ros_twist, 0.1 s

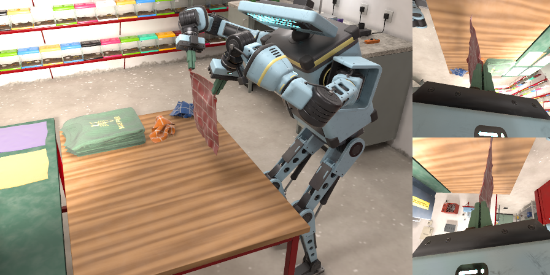R 522 -131 1163, 21 64 -74, -96 0 -27, 2. L 522 125 1157, 23 -42 -88, 97 -1 25, 2. Base. Camera 996 1274 1693, -31 -81 -50, -93 36 -2

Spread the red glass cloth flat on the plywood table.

right_twist: {linear: {x: 0.000, y: 0.000, z: 0.000}, angular: {x: 0.00, y: 0.00, z: 0.00}}
right_gripper: {position: 0.000}
left_twist: {linear: {x: 0.000, y: 0.000, z: 0.000}, angular: {x: 0.00, y: 0.00, z: 0.00}}
left_gripper: {position: 0.000}
cmd_vel: {linear: {x: -0.004, y: 0.171}, angular: {z: 0.01}}
